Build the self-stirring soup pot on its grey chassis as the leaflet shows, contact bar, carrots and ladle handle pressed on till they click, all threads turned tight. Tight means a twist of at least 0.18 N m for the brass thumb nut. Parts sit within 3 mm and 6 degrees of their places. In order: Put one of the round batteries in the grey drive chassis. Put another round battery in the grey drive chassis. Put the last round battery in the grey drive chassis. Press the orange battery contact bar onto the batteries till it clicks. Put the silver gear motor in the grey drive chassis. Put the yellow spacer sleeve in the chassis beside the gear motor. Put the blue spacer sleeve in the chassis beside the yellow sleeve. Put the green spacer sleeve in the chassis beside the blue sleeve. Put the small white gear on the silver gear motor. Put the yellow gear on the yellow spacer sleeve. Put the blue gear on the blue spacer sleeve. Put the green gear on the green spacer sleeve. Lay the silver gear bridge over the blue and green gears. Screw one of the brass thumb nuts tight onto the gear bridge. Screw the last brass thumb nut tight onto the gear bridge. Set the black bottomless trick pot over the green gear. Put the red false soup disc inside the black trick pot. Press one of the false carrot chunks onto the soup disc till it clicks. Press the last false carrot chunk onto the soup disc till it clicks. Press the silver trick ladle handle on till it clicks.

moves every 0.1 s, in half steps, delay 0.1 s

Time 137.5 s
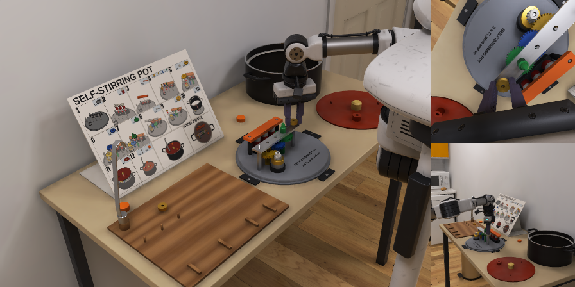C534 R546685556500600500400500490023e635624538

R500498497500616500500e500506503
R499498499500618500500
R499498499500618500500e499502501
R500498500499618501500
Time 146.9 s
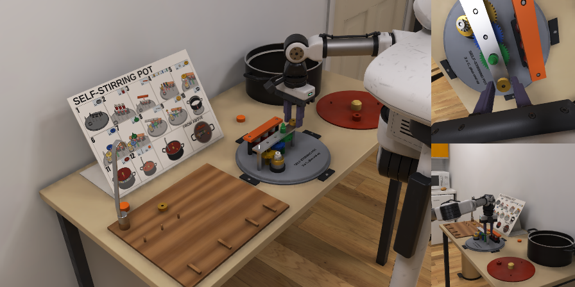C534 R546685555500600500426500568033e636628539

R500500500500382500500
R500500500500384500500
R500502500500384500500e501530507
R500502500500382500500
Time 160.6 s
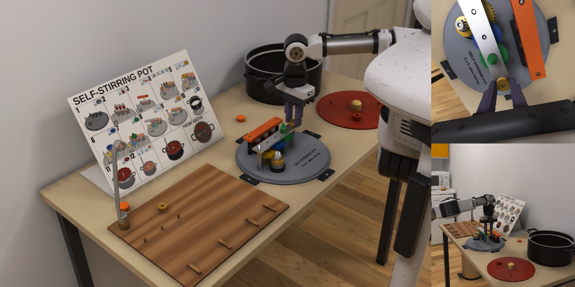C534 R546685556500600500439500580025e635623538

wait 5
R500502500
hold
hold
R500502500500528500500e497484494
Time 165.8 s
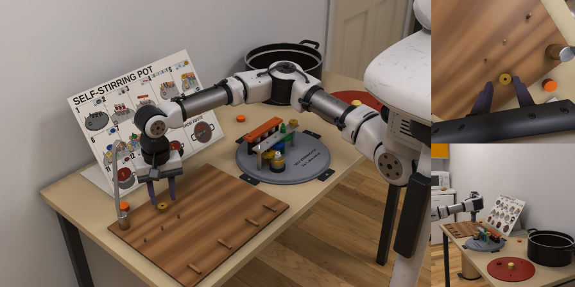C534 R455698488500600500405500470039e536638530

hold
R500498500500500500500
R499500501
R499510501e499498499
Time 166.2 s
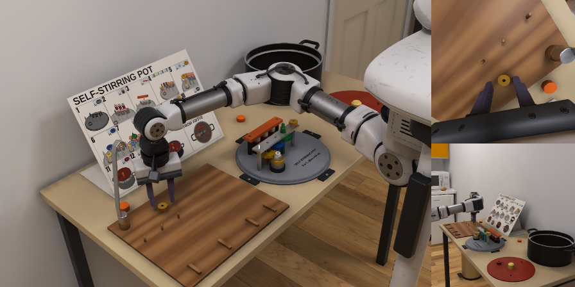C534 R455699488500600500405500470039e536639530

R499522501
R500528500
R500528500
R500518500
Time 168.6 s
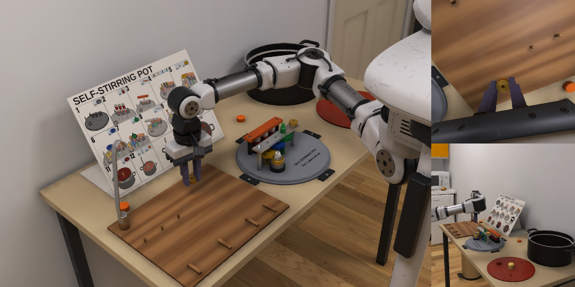C534 R476692501499600500421500439023e555634542

R586472552500460497500e591494531
R588474551501460499500e593496525
R586474549500460500500e595502521
R585472551500460500500e596504517
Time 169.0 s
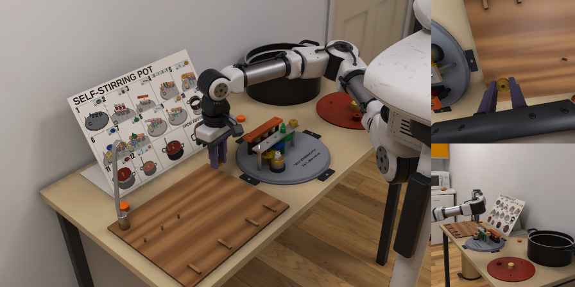C534 R494686511499600500441500419023e574633548

R585472551500460500500e596504511
R585474551501460499500e598508507
R576478545499464499500e583510501
R564482538499470499500
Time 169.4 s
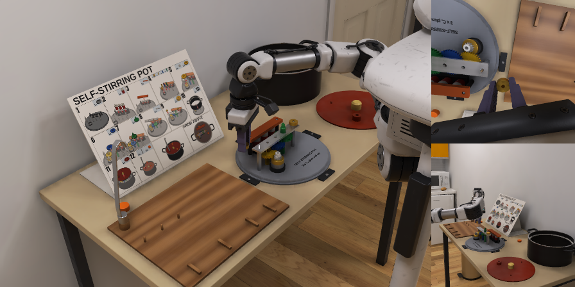C534 R511681522499600500466500406023e595634551

R542494525501480499500
R524506513501490499500
hold
R501504501
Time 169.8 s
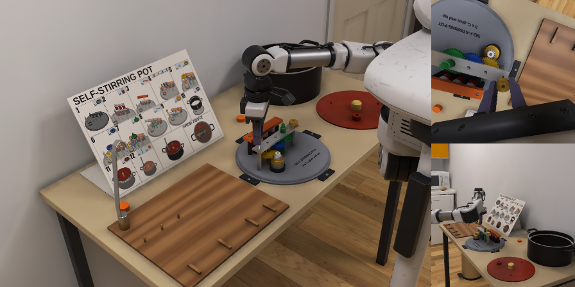C534 R519680526500600500478500402023e605637551

R499500501500500500500
hold
R500500500
R503506500
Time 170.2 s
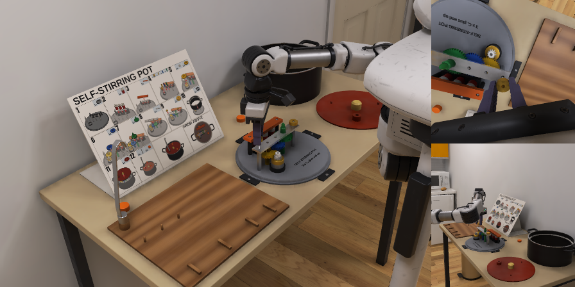C534 R519680526500600500478500402023e605637551

R504512501
R501516501
R500516500
R500516500
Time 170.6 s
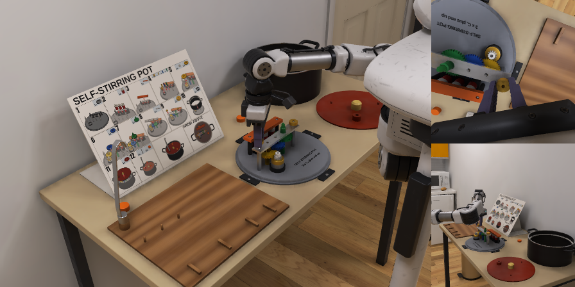C534 R519683527500600500478500402023e606638551

R500514500
R500510500
R500504500
hold
hold
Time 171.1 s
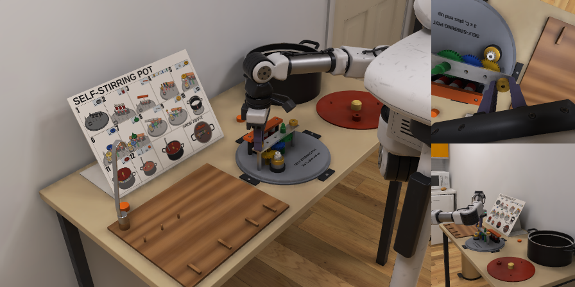C534 R519685527500600500478500402023e606640551

R500504500500542500500e506486497
R500504500500586500500
R500504500500608500500e504468493
R500504500500608500500
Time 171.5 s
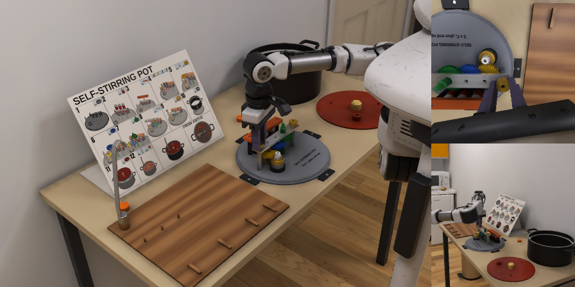C534 R519685527500600500444500417023e606637551

R500504500500608500500
R500504500500608500500e506468492
R500504500500610500500
R500504500500610500500e506460489
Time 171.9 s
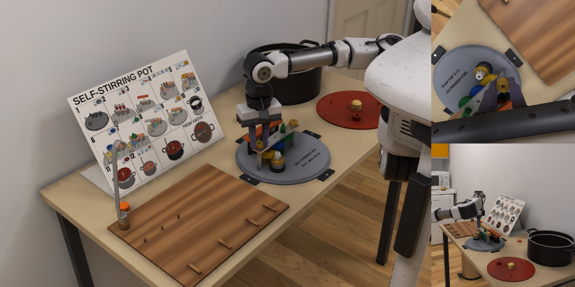C534 R519685527500600501402500479023e607631549

R500504500499610501500
R500502500500610500500
R499502501499608499500e501462487
R499502501500602500500
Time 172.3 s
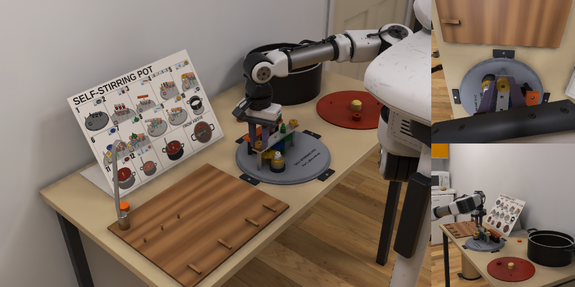C534 R520685527500600501415500553023e608624547

R499502501500566500500
R499502501500528500500
hold
hold
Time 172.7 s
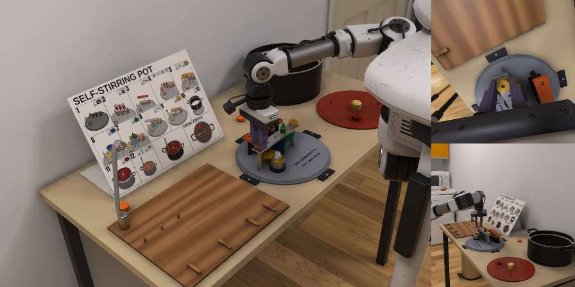C534 R520685527500600500442500582023e608619545

R499502501500498500510
hold
hold
hold
R500500500500492500500
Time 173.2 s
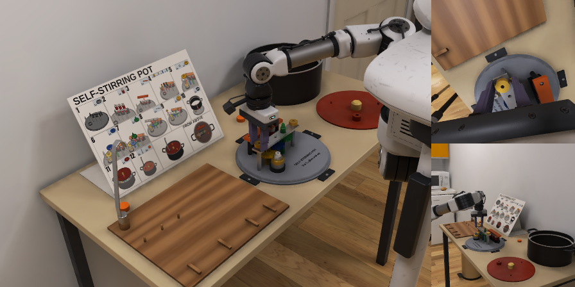C534 R519685527500600500442500581033e608619545

R501500499500454500500e503514506
R500500500500412500500
R500500500500388500500e500540514
R500500500500382500500
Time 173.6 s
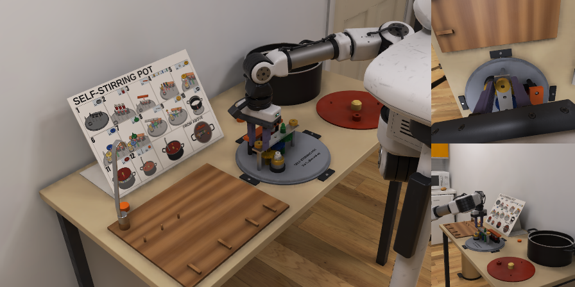C534 R519685527500600500414500551033e608622546

R500502500500382500500e499538513
R500502500500382500500
R500500500500382500500
R500500500500382500500e497534508
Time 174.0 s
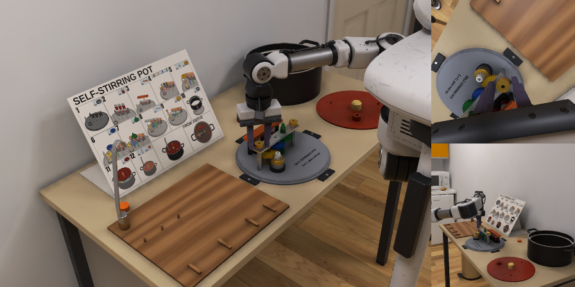C534 R519685527500600500405500470033e608630549

R500500500501384501500
R500500500501384501500e494530506
R499500499500382500500
R500502500500382500500e490526504
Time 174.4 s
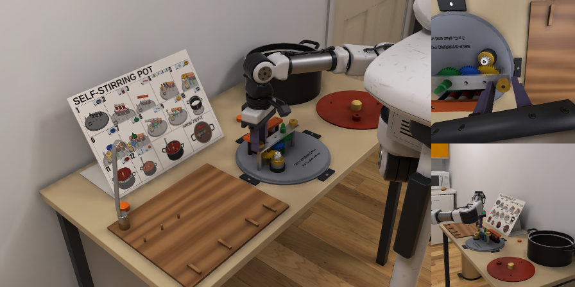C534 R519685527499600500448500414033e607638551

R500502500500382500500
R500500500501382501500e497502500
R500500500501382501500e501492499
R501500501503384500500e500498500
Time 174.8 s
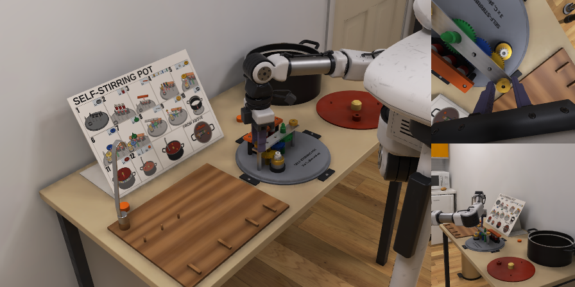C534 R519685527499600500539500408033e606642552

R500500500500384500500e496510501
R499500499500382500500e501488499
R500500500500382500500
R501498499500382500500e500512503
